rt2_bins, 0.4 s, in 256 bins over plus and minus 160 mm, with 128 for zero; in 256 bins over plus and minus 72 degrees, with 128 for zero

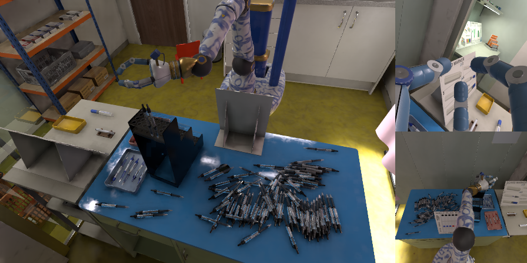R 625 -239 456, 60 -80 1, -79 -59 -12, 27, tips 0 -22 147, 19 10 147, -19 11 146. Base. Camera 1076 251 858, -60 -33 -73, -41 91 -7

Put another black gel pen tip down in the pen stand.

0 116 212 137 168 110 123 205 128 128 128 128 128 128 128 128 128 128 128 128
